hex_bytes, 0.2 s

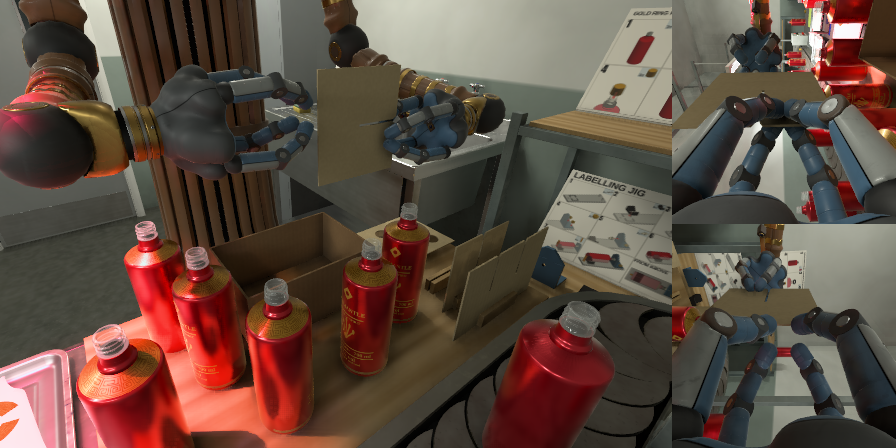R -57 105 501, 81 0 59, 42 -71 -57, 30, tips 0 -25 179, 25 0 179, 0 25 179, -25 0 179. L 95 166 612, -81 3 -58, -40 71 59, 4, tips 0 11 178, 11 0 178, 0 -12 178, -12 0 178. Base. Camera 519, 1 49 87, 100 -1 0

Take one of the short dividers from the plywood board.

8008007FB800800800D908008008008008008008008008008008008007588BF83C83983E80CFFF800800800800800800800800800800800800800800800
